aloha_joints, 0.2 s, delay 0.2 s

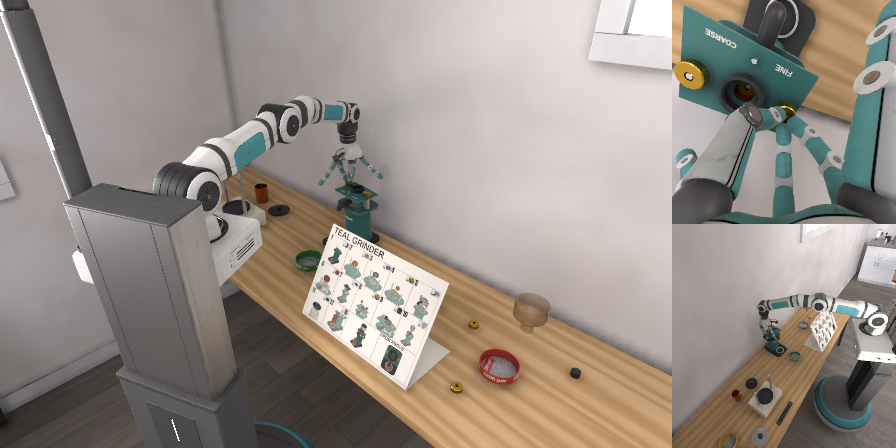R joints 6 76 31 0 72 -38, 807 -84 240, 0 0 -100, 85 53 0, 6, tips 0 -11 147, 110 -35 132, 7 9 147, -7 9 147, -112 -37 130. Torso joints 863. Base. Camera -662 -685 983, 78 35 -51, 39 -92 -4
[0.113, 1.327, 0.549, 0.002, 1.265, -0.669, 0.04, 0.000, -0.011, 0.147, 0.110, -0.035, 0.132, 0.007, 0.009, 0.147, -0.007, 0.009, 0.147, -0.112, -0.037, 0.130, 0.863, 0.000, 0.000, 0.000]

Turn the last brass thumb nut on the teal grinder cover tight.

[0.112, 1.361, 0.518, 0.001, 1.267, -0.034, 0.04, 0.000, -0.011, 0.147, 0.114, -0.037, 0.128, 0.006, 0.010, 0.147, -0.006, 0.010, 0.147, -0.114, -0.036, 0.128, 0.862, 0.000, 0.000, 0.000]
